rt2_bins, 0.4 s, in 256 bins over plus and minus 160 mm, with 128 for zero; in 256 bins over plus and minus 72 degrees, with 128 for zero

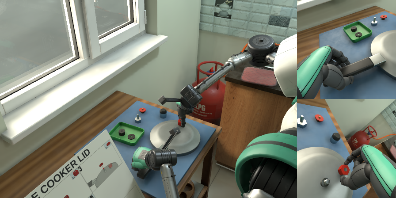R 511 -102 70, -1 0 -100, 68 -74 0, 19, tips 10 22 124, 16 68 125, 7 44 63, -10 42 56, -22 41 51. L 476 145 45, 9 -40 -91, -99 -12 -4, 26, tips 14 -25 124, 21 -66 125, 4 -66 125, -12 -66 122, -28 -65 109. Base. Camera -2 690 819, 54 -62 -56, -76 -64 -3

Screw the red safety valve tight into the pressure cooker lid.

0 128 128 135 128 128 128 183 130 126 128 128 130 128 127 128 134 128 127 135 128 127 131 128 128 128 128 128 128 226 128 128 128 128 128 128 128 128 128 128 128 128 128 128 128 128 128 128
